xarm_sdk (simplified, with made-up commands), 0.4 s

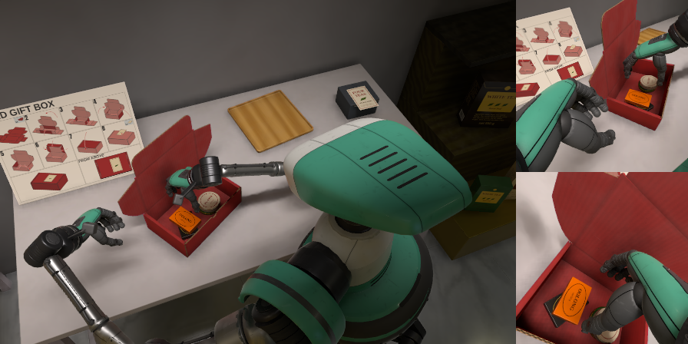R 523 37 121, 0 2 -100, 100 2 0, 82, tips 15 -2 125, 21 95 126, 4 95 125, -13 96 122, -28 94 107. L 534 248 202, -31 -40 -86, -74 67 -5, 30, tips 15 -24 125, 21 -70 126, 4 -69 126, -13 -70 122, -27 -71 109. Base. Camera -86 480 1174, 38 -49 -78, -78 -62 1
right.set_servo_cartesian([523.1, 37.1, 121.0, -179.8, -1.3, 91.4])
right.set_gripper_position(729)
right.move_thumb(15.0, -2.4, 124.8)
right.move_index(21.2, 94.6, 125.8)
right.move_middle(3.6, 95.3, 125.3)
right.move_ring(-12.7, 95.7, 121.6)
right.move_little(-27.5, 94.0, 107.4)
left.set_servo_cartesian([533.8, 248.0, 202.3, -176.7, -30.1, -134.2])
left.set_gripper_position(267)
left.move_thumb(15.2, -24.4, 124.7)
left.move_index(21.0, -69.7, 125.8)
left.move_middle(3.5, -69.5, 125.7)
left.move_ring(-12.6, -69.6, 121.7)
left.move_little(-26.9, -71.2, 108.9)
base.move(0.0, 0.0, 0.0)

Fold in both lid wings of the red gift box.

right.set_servo_cartesian([517.2, -60.5, 140.6, -177.1, -9.0, 91.2])
right.set_gripper_position(420)
right.move_thumb(15.1, 15.7, 124.6)
right.move_index(21.2, 76.9, 125.7)
right.move_middle(3.6, 75.3, 125.3)
right.move_ring(-12.7, 75.6, 121.6)
right.move_little(-27.2, 76.8, 108.8)
left.set_servo_cartesian([564.5, 241.9, 211.6, -181.9, -39.7, -116.6])
left.set_gripper_position(265)
left.move_thumb(14.5, -24.4, 124.8)
left.move_index(20.9, -69.7, 125.8)
left.move_middle(3.6, -69.5, 125.7)
left.move_ring(-12.6, -69.6, 121.6)
left.move_little(-27.0, -71.4, 108.9)
